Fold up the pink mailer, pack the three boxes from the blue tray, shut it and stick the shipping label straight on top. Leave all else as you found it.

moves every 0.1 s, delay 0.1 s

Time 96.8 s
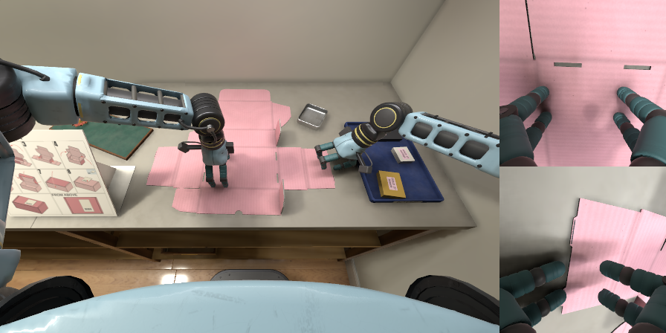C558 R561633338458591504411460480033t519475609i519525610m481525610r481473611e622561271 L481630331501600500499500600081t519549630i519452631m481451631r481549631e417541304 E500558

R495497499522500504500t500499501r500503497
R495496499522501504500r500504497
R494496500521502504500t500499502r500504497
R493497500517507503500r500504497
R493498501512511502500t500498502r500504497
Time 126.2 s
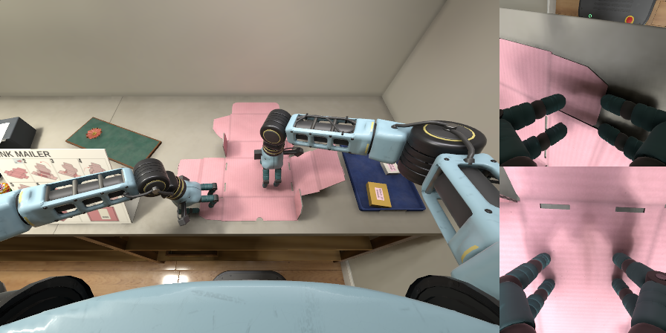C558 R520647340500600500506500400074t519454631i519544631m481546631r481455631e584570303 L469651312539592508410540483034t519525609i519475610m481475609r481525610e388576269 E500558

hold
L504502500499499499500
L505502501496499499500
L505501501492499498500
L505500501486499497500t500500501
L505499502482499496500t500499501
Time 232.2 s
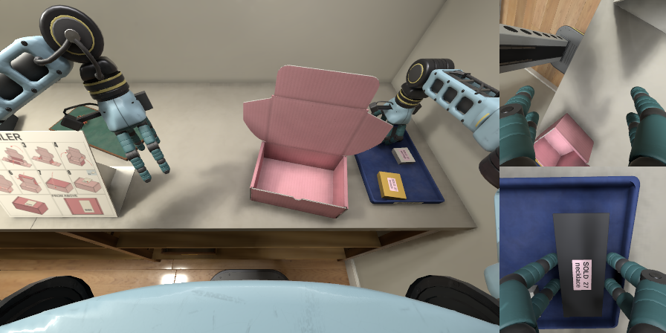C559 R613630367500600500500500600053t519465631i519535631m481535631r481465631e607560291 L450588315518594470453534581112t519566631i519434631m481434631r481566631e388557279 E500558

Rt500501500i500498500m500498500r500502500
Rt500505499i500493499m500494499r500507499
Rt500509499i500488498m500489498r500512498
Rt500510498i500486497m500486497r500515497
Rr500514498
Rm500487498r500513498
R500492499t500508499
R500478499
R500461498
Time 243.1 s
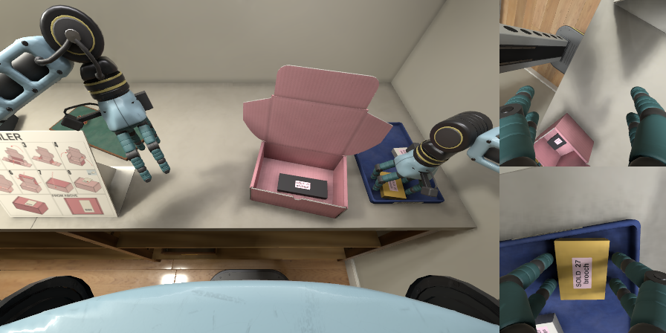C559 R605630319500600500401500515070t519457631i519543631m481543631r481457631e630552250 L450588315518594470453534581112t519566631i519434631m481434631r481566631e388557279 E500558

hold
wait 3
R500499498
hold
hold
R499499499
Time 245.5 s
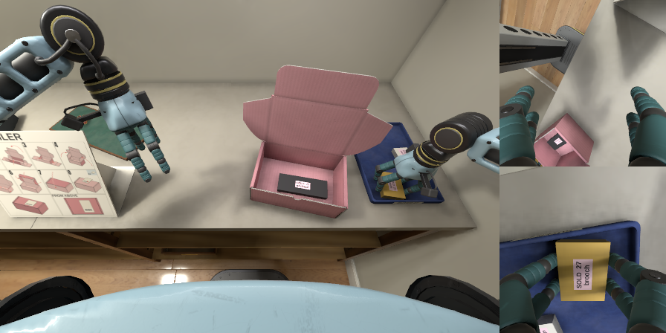C559 R605629319500600500401500515053t519466631i519535631m481534631r481465631e630552249 L450588315518594470453534581112t519566631i519434631m481434631r481566631e388557279 E500558

R499454499
R498444498500501499500
R492450494500510500500
R484463490500520500500
R476477486499530500500
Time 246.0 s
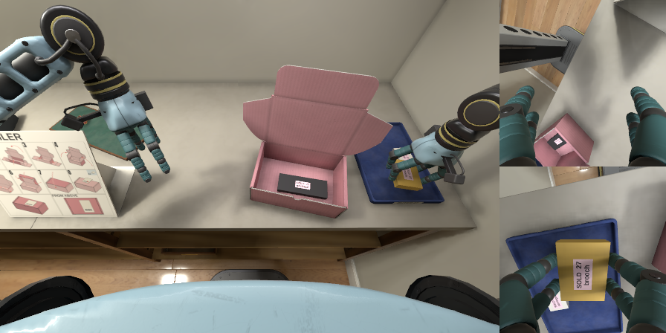C558 R604609318500600501402500522053t519466631i519535631m481534631r481465631e631549245 L450588315518594470453534581112t519566631i519434631m481434631r481566631e388557279 E500558

R471486484499536500500
R469490482500540500500
R468492482500541501500
R466492483500540501500
R462493486500538501500
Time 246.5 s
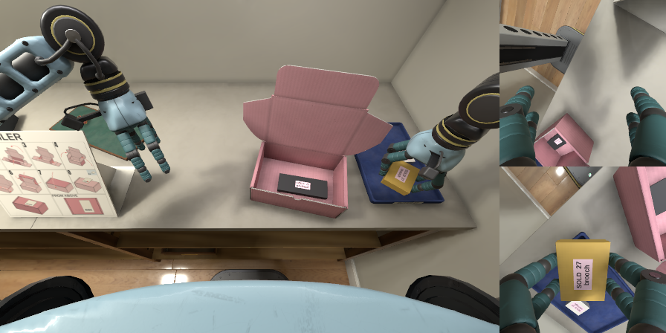C558 R591603311501600501431500572052t519466631i519535631m481534631r481465631e631549245 L450588315518594470453534581112t519566631i519434631m481434631r481566631e388557279 E500558

R453496495500535501500e496501531 Le499500501
R444498505500532501500e491501549
R438499511500529500500e484500562
R435500513500528500500e477500566
R435500513500528501500e471500565
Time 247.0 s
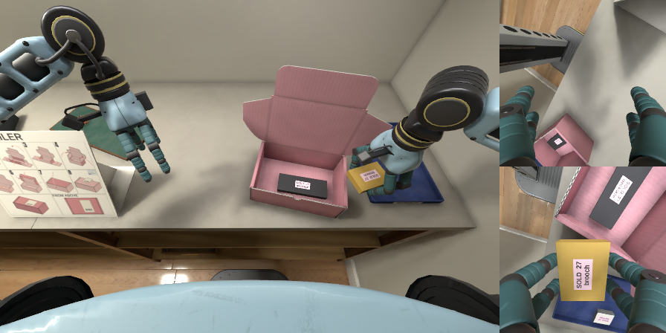C558 R567602311501600500476500597052t519466631i519535631m481534631r481466631e625550267 L450589315517594470453534581112t519566631i519434631m481434631r481566631e388557279 E500558

R435500512500528501500e465500562
R435500512501528501500e459499557
R438499512501526501500e458498550
R457499508501518501500
R479500503
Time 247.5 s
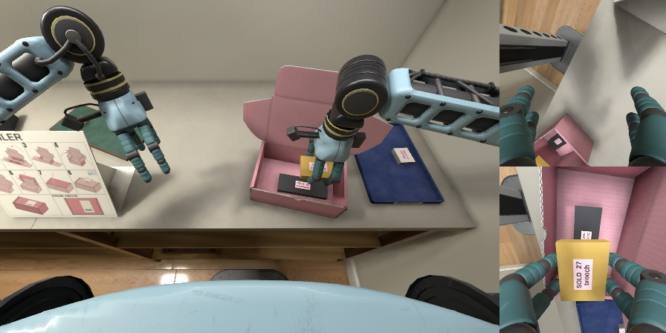C559 R538602317502600500520500598052t519466631i519535631m481534631r481466631e609549291 L450589315518594470453534581112t519566631i519434631m481434631r481566631e389557279 E500558

hold
hold
R501499499
R500499500500500501500
hold
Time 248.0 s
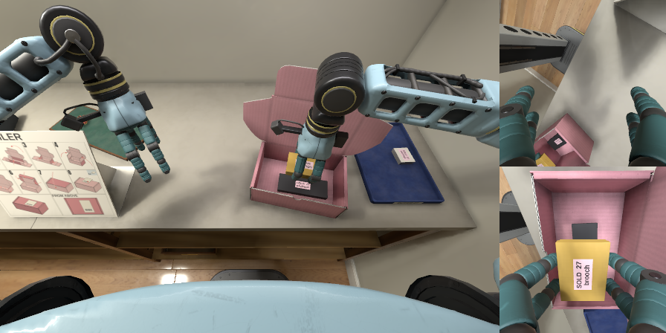C559 R536602317500600500522500598052t519466631i519535631m481534631r481466631e608549292 L450588315518594470453534581112t519566631i519434631m481434631r481566631e388557279 E500558

R501509502
R502525505500501501500
R503538507
R502542506
R501540504
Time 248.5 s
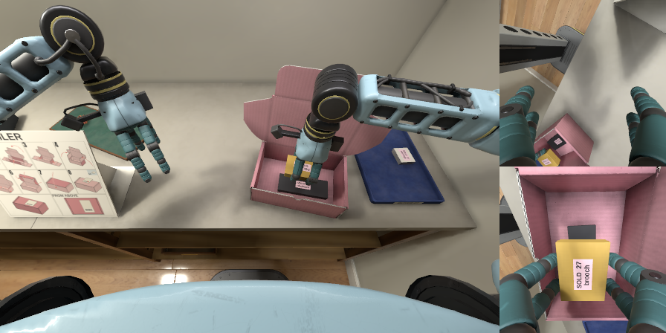C559 R537613320499600499523501597052t519466631i519535631m481534631r481466631e608554291 L450588315518594470453534581112t519566631i519434631m481434631r481566631e388557279 E500558

R501535502
R501528500
R500521499
R500513499
R500506499
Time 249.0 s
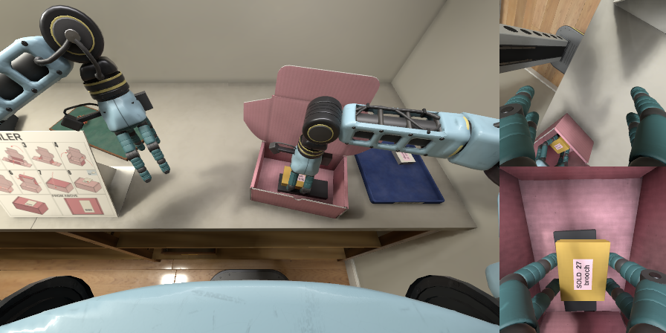C559 R537625321500600500523501597052t519466631i519535631m481534631r481466631e607559291 L450588315518594470453534581112t519566631i519434631m481434631r481566631e388557279 E500558

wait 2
Rt500504499i500493499m500493499r500506499
Rt500499500i500499500m500499500r500499500
Rt500498500i500502500m500502500r500498500
Rt500496500i500504500m500504500r500496500
Rt500493500i500507500m500507500r500494500
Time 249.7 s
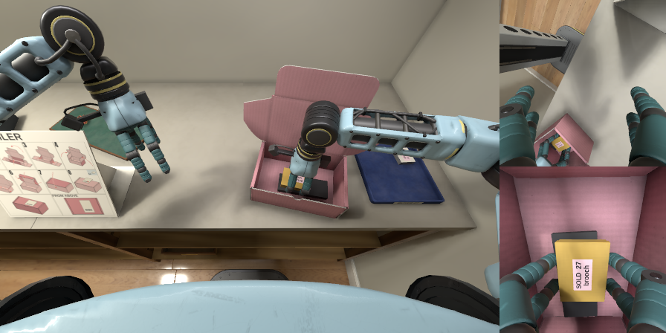C559 R537626321499600500523500597058t519463631i519537631m481536631r481463631e607559291 L450588315518594470453534581112t519566631i519434631m481434631r481566631e388557279 E500558

Ri500507500m500507500r500494500
Rt500497500i500504500m500504500r500497500
Ri500501500
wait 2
R500492499
R500478499e501489501
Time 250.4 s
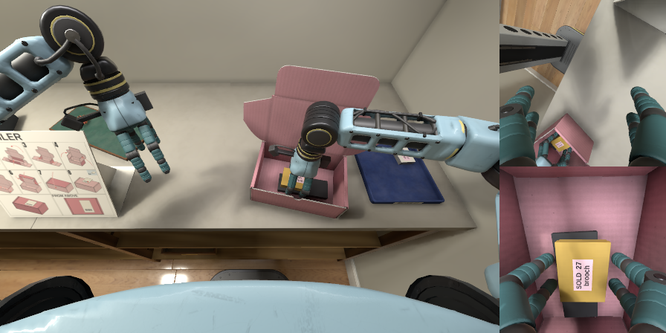C559 R537626321499600500523500597068t519458631i519542631m481542631r481458631e607559291 L450588315518594470453534581112t519566631i519434631m481434631r481566631e388557279 E500558

R500462498e502481501
R500449495
R508450492500499500500
R521461489500498500500
R538477486499496500500
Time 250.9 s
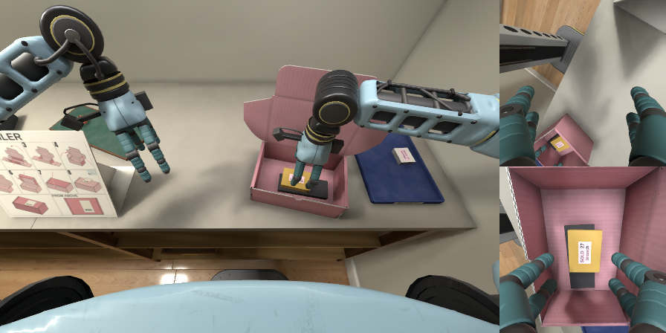C559 R540607319499600501522499598068t519458631i519542631m481542631r481458631e611551289 L450588315518594470453535581112t519566631i519434631m481434631r481566631e389557279 E500558

R552490485499495499500
R560498484499494499500
R562501484500494499500
R562502484500493500500
R562502484500493499500
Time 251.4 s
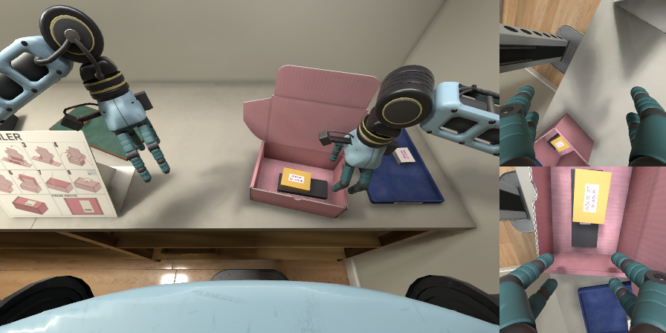C559 R567604312499600501512499599068t519458631i519542631m481542631r481458631e626550265 L450588315518594470453535581112t519566631i519434631m481434631r481566631e388557279 E500558

R562502486499494499500
R562502489499495499500
R562501497499495499500
R563501505500496499500
R562500512500497499500
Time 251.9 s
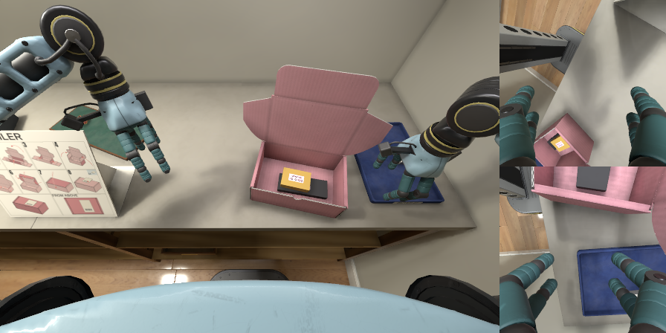C558 R592605310499600500504500600068t519458631i519542631m481542631r481458631e631549243 L450588315518594470453534581112t519566631i519434631m481434631r481566631e388557279 E500558

R560501517500497499500
R553501526500497499500
R543500539500497499500
R535500550500497499500
R530500555501497498500
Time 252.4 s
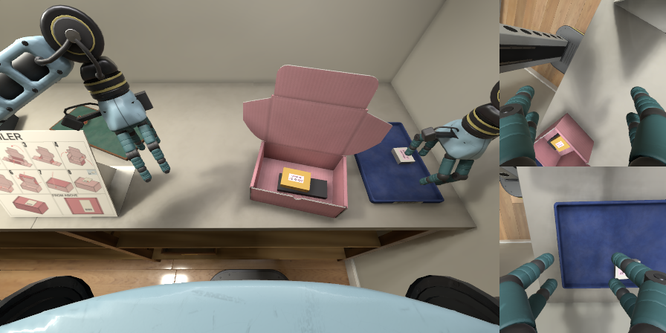C558 R616605327498600499499501600068t519458631i519542631m481542631r481458631e630550249 L450588315518594471453534581112t519566631i519434631m481434631r481566631e388557279 E500558

R528501555501496498500e489500550 Le500499501
R527502554501496498500
R522510543
R513528524
R505533508
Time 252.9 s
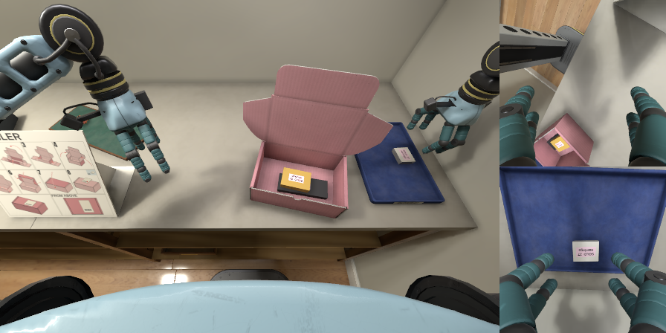C559 R625611345499600499495501600068t519458631i519542631m481542631r481458631e625550268 L450588315518594470453534581112t519566631i519434631m481434631r481566631e388556279 E500558

R502523500
hold
hold
R499500499
hold
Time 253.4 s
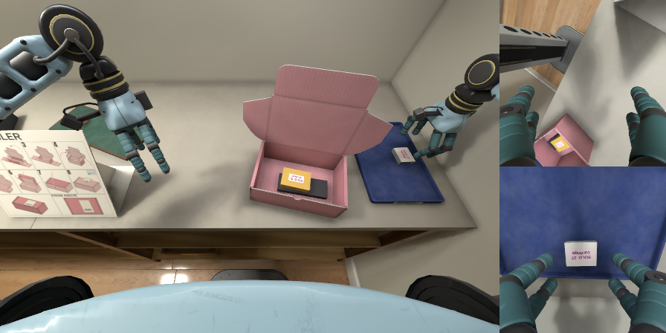C559 R625615345500600500495500600068t519458631i519542631m481542631r481458631e624552269 L450588315518594470453534581112t519566631i519434631m481434631r481566631e388556279 E500558

hold
R499516498500499500500i500499500
R498532497500498500500
R498539498
R499533499
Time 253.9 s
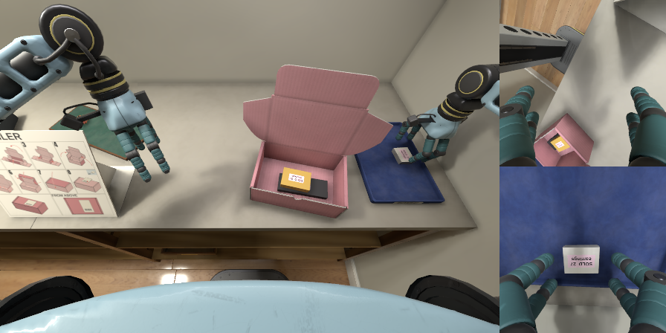C559 R625626345500600499494500600068t519458631i519542631m481542631r481458631e624554270 L450588315518594470453534581112t519566631i519434631m481434631r481566631e388556279 E500558

R499520499501500500500
hold
hold
hold
hold
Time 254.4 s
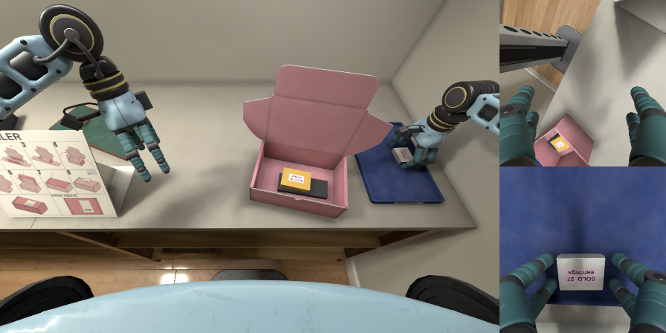C559 R625629345500600500494500600068t519458631i519542631m481542631r481458631e624556270 L450588315518594470453534581112t519566631i519434631m481434631r481566631e388556279 E500558

Rt500505500i500495500m500495500r500505500
hold
Rt500505500i500495500m500495500r500505500
Rt500505500i500495500m500495500r500505500
Rt500505500i500495500m500495500r500505500
Rt500505500i500495500m500495500r500505500
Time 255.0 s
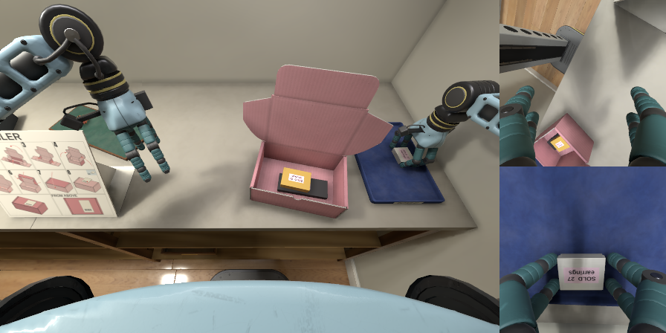C559 R625629345500600500494500600055t519465631i519536631m481536631r481464631e624556270 L450588315518594470453534581112t519566631i519434631m481434631r481566631e388556279 E500558

Rt500500501i500499500m500495500r500505500
Rt500502500i500496500m500496500
Rt500506499i500491499m500492499r500508499
Rt500510498i500486497m500487497r500514497
Ri500486497m500486497
hold
R500497499
R500487499m500487498
R500473499
